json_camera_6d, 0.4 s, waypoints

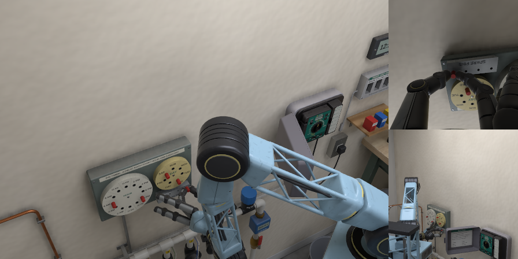R -17 222 1374, -45 -59 66, -88 17 -45, 8, tips 0 -17 176, 30 124 158, 0 14 179, -30 121 160. Base. Camera 2216, 0 -74 -67
{"arm": {"position": [-0.017, 0.222, 1.374], "rotation": [-0.158, 0.786, 0.597, -0.877, 0.167, -0.451], "gripper": 0.008, "thumb": [0.000, -0.017, 0.176], "index": [0.030, 0.124, 0.158], "middle": [0.000, 0.014, 0.179], "ring": [-0.030, 0.121, 0.160]}, "base": [0.000, 0.000, 0.000]}

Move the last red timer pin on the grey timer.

{"arm": {"position": [-0.004, 0.235, 1.348], "rotation": [-0.181, 0.789, 0.586, -0.871, 0.148, -0.468], "gripper": 0.000, "thumb": [0.000, 0.008, 0.163], "index": [0.030, 0.110, 0.168], "middle": [0.000, -0.026, 0.155], "ring": [-0.030, 0.110, 0.169]}, "base": [0.000, 0.000, 0.000]}
